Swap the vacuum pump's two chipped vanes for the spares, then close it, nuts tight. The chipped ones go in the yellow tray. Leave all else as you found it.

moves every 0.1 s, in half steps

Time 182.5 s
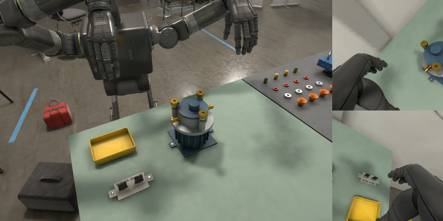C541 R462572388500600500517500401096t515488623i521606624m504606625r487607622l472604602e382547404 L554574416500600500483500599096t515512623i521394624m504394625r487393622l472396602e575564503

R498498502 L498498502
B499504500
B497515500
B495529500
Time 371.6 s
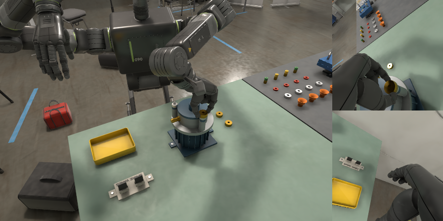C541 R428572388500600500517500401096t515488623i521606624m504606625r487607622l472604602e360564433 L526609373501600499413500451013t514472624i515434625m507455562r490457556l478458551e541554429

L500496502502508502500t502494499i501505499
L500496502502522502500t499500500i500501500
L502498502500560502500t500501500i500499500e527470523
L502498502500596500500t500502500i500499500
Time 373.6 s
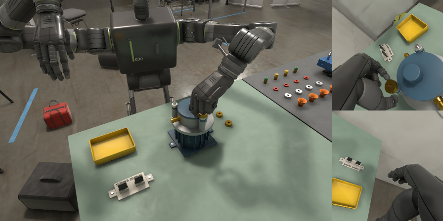C541 R428572388500600500517500401096t515488623i521606624m504606625r487607622l472604602e360564433 L527609373500600500595500531019t514477624i515429625m506457574r490460566l479461559e587579444

L498500502500618500500
L498498502500594500500
L498498502500550500500
hold
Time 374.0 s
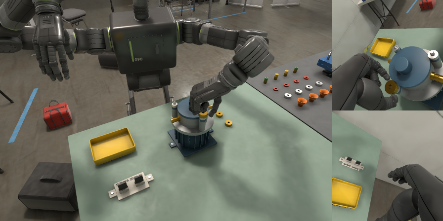C541 R428572388500600500517500401096t515488623i521606624m504606625r487607622l472604602e360564433 L526609373499600500598500479019t514477624i515429625m506457574r490460566l479461560e575582434

hold
hold
L502498502500496500500t501497500i500503500
L502500502500494500500t500492500i500509500
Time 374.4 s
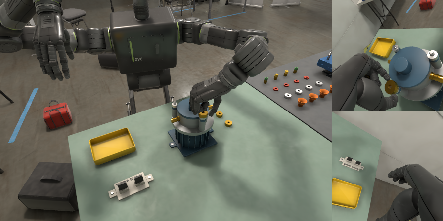C541 R428572388500600500517500401096t515488623i521606624m504606625r487607622l472604602e360564434 L526609373500600500598500480017t515475624i515430625m506457574r490460566l479461560e575582433

L502498502500490500500t500499500i500503500
L500498502500482500500t501495499i501505499m500500499r500500499l500500499e516494513
L500498502500446500500t501491498i501509497m500500497r500500497l501500497
L502498502500406500500t501489497i501510497
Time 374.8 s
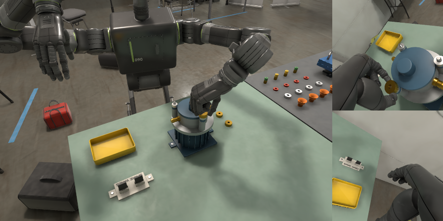C541 R428572388500600500517500401096t515488623i521606624m504606625r487607622l472604602e360564433 L526609373500600500600500496013t514473624i516434625m506456573r490460565l479461558e579581436

L502496504500386500500t502489498i501510498m500500497r500500497l501499497e571484571
L502496504498386500500m500500497r500500497l501499497e555466566
L500496504498390502500t502490498m500500497r500500497e536454553
L500498502498396502500i501511497m500500497r500500497l500500498
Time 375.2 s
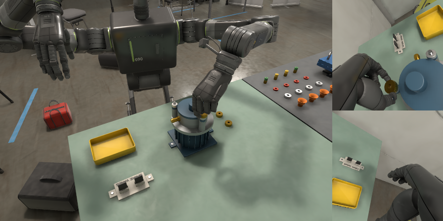C541 R428572388500600500517500401096t515488623i521606624m504606625r487607622l472604602e360564433 L526609373500600500569500573012t514472624i515434626m506456568r490460560l479460554e590576449

L500498502498400502500e499448522
L500498502500400500500m500500497r500499497l500500498
L500498502500396500500
L498498502500388500500m500500497l500499499
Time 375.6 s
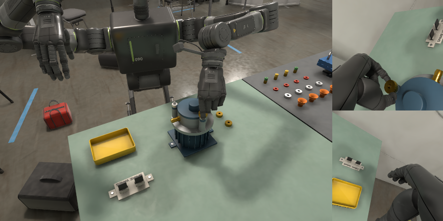C541 R428572388500600500517500401096t515488623i521606624m504606625r487607622l472604602e360564433 L526609373499600500507500600012t514472624i515434625m506456565r490459557l479460552e589566451

L500498502500382500500e434446459
L500498502500376498500m500499498r499499499l500499499
L500498502500376498500e400448446
L500498502500374498500
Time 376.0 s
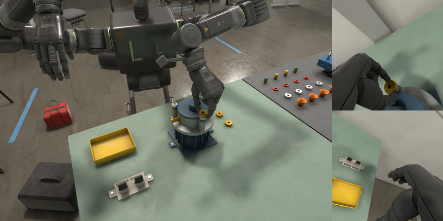C541 R428572388500600500517500401096t515488623i521606624m504606625r487607622l472604602e360564433 L526609373499600500431500572013t514472624i515434625m506455563r490458557l478459551e574556443

L500498502500376498500i502510497r500498499l500499500e386468448
L500498502502376498500e380468457
L500496502502374500500e383480461
L500496502500376500500
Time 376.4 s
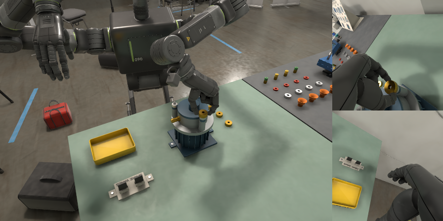C541 R428572388500600500517500401096t515488623i521606624m504606625r487607622l472604602e360564433 L526609373500600499400499497013t513472624i516434625m506455563r490457556l478458551e553550434

L500498502502382500500e411526461
L500498502502418500500t504489498
L500496502500462500500
L502498502500492500500
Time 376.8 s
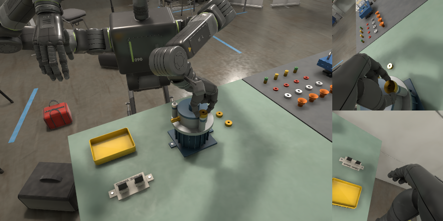C541 R428572388500600500517500401096t515488623i521606624m504606625r487607622l472604602e360564433 L526609373500600499412500452012t513472624i516434625m506455563r490457556l478458551e541554429

L502498502
hold
L502498502500504502500t502494499i500505499
L502498502500510502500t500499500i500501500
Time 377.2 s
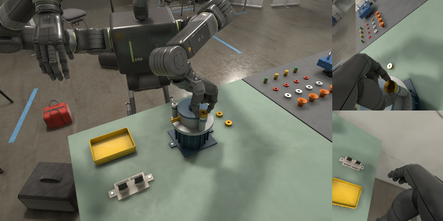C541 R428572388500600500517500401096t515488623i521606624m504606625r487607622l472604602e360564433 L526609373500600499412500453013t513473624i515434625m506455563r490457556l478458551e541554429

L502498502500534500500t500501500i500499500e512482512
L502498502502574500500t500502500i500499500
L500498502500608500500t500502500i500498500e554458540
L500498504500622500500t500502500i500498500
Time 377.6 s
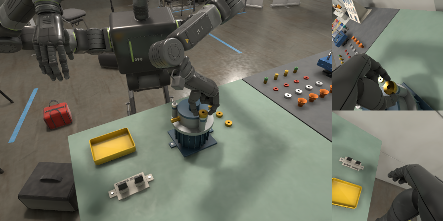C541 R428572388500600500517500401096t515488623i521606624m504606625r487607622l472604602e360564433 L526609373500600500400500505017t513475625i515431625m506455563r490457556l478458551e548549434

L500496504500624500500t500502500e584474551
L502496502500622500500t501503500m500501505r500500503l500500502
L502498502500622500500t501502500i500499500m500500506r500502506l501502505e600506554
L502500504500622500500t501501500i500499500m500500506r500504505l501503504
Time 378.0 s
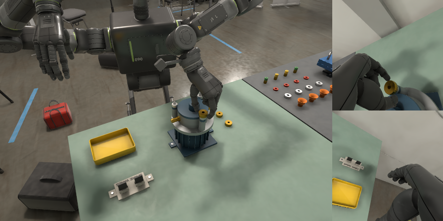C541 R428572388500600500517500401096t515488623i521606624m504606625r487607622l472604602e360564433 L526609373500600500429500571020t514478625i515430625m506456567r490457559l478459553e566546444

L500498504500620502500i500499500m500500506r500502505l501502504e600536552
L502498502500618502500m500501504r500499503l500500503
L502498502500612502500m500501503r500499503l500500503
L504500502500604502500m500500502r500500502
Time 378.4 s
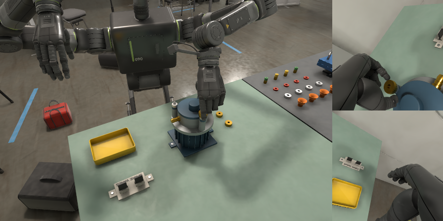C541 R428572388500600500517500401096t515488623i521606624m504606625r487607622l472604602e360564433 L526609374501600500511500599020t514478625i515429625m506457573r490459565l478461559e584555453

L502498500500596502500
L502498498500596502500r500501501e532582489
L500498500500598502500e517608467
L504500502500604500500e500602456
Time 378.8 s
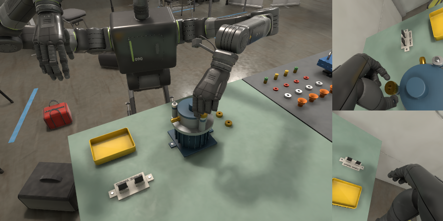C541 R428572388500600500517500401096t515488623i521606624m504606625r487607622l472604602e360564433 L526609373500600500570500571020t514478625i515429625m507457574r490460566l478461559e591570451

L504502502500608500500
L500498500500612500500
L498500502500618500500
L498498502500614500500
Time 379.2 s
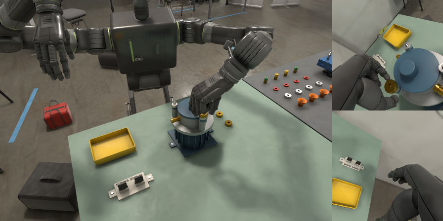C541 R428572388500600500517500401096t515488623i521606624m504606625r487607622l472604602e360564433 L526609373500600499600500503020t514478625i515429625m507457574r490460566l478461559e583581440

L498498504500576500500
L498498504502534500500
L502498504
hold
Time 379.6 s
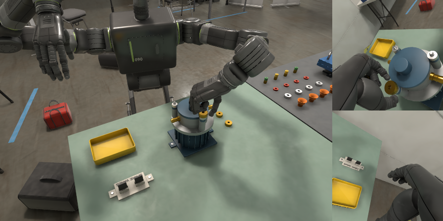C541 R428572388500600500517500401096t515488623i521606624m504606625r487607622l472604602e360564433 L526609373499600500598501479020t514478625i515429625m507457574r490460566l478461559e575582433

hold
L500498500500498498500t501494500i500505500
L500498500500494498500t500488500i500511500e502492504
L500498502498490500500t500496499i500503499
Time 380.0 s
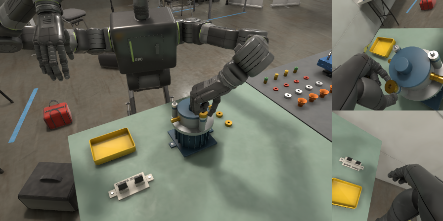C541 R428572388500600500517500401096t515488623i521606624m504606625r487607622l472604602e360564433 L526609373500600500598500480014t515473625i515433626m507457574r490460566l478461559e575581433

L502498504498482500500t501493498i501506498m500500498r500500498l500500499
L502500502500446500500t502489496i502509497m500500497r500500497l501500497
L502498502500406500500t502489497m500500497r500500497e568494559
L502496504500386502500i501509498m500500497r500500497l501499497
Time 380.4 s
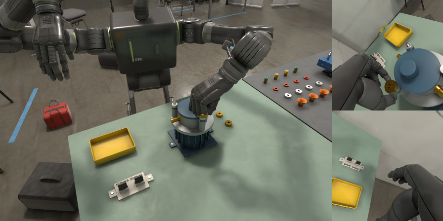C541 R428572388500600500517500401096t515488623i521606624m504606625r487607622l472604602e360564433 L526609373501600500597499525012t515472624i516434625m507456571r490460563l479461556e583581440

L500496504498386502500m500500497r500500497e557466568
L500496502498390502500i501510498m500500497r500500497l500500498
L500496502498396500500m500500497r500500497l500500498e518444541
L498496502500398500500
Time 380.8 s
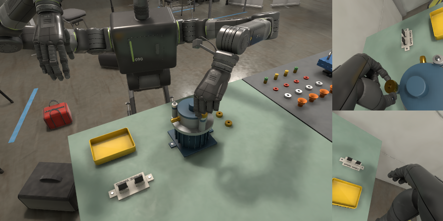C541 R428572388500600500517500401096t515488623i521606624m504606625r487607622l472604602e360564433 L526609373500600500556500583012t514472624i516434625m507456567r490460559l479460553e591573451

L498496502500398500500m500500497r500499498l500499498
L498498502500398502500
L498498502500390500500
L498498502500382500500t503489498m500499498r500499498l500499499e432446457
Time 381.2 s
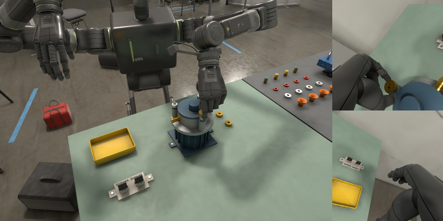C541 R428572388500600500517500401096t515488623i521606624m504606625r487607622l472604602e360564433 L526609373499600500487500599012t514472624i516434625m507456564r490459558l478459552e587564450

L498498502500376498500
L500496500500376498500e402450446
L500498500500374498500t504489497r499498499e394460446
L500498500502374498500e386466450
